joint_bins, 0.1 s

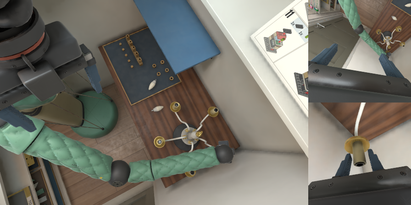R joints 45 31 -27 64 37 -71 9, 1033 -483 213, 47 -1 -88, 3 100 1, 43. L joints 124 1 -71 91 126 -89 43, 464 -317 932, -6 -28 -96, 83 51 -20, 110. Torso joints 916. Base. Camera 601 -399 1215, 5 24 -97, 99 -11 2

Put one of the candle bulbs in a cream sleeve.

128 129 128 130 128 126 129 100 128 128 128 128 128 128 128 255 128 128 128 128
